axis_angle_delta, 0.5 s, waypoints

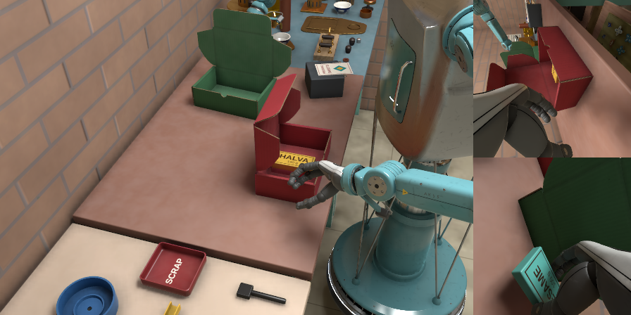R 514 -488 75, 43 -10 -90, 26 97 1, 54, tips 15 13 124, 21 82 125, 4 82 125. L 397 244 102, 80 1 -60, -6 100 -5, 50, tips 15 -14 124, 21 -79 126, 4 -79 125. Base. Camera 518 1007 849, 2 -77 -64, -100 2 -5

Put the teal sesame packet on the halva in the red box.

right position: -6.1 1.0 7.8; rotation: 0.94 0.14 0.32 0.2; gripper: 4.0; thumb: 0.0 1.2 -0.1; index: 0.0 -0.8 -0.1; middle: 0.0 -0.5 -0.1
left position: 0.0 0.0 0.0; gripper: 5.0; thumb: 0.0 0.0 0.0; index: 0.0 0.0 0.0; middle: 0.0 0.0 0.0
base: 0.0 0.0 0.0
